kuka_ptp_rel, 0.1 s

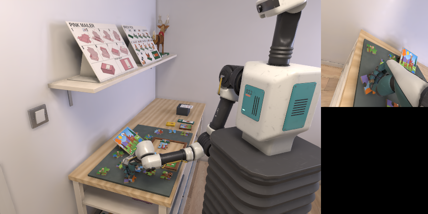R joints 6 4 82 -30 -70 66, 445 -345 37, 0 0 -100, 50 -86 0, 4, tips 15 37 124, 24 57 126, 6 53 125, -10 40 64, -21 39 58. Torso joints 431. Base. Camera 573 501 742, -30 -88 -36, -95 32 1

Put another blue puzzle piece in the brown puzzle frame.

PTP_REL {A1 0.02, A2 0.13, A3 0.31, A4 0.19, A5 -0.28, A6 -0.19}
GRIP(0.0)
SET_ring({ring_x 0.0, ring_y 0.0, ring_z -2.1})
